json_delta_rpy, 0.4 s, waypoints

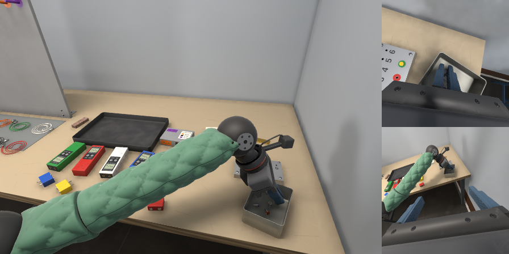R 572 -109 275, 57 66 -49, 74 -67 -3, 110. L 897 171 37, 46 -31 -83, -56 -83 0, 9. Camera 559 -88 479, 33 79 -52, 92 -40 -3

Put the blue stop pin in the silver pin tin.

{"right": {"position": {"x": -0.4, "y": -0.2, "z": 0.3}, "rotation": {"roll": -0.1, "pitch": -0.1, "yaw": 0.0}}, "left": {"position": {"x": -1.1, "y": -0.6, "z": -3.7}, "rotation": {"roll": 0.0, "pitch": -0.4, "yaw": 0.0}, "grip": 0.18}}
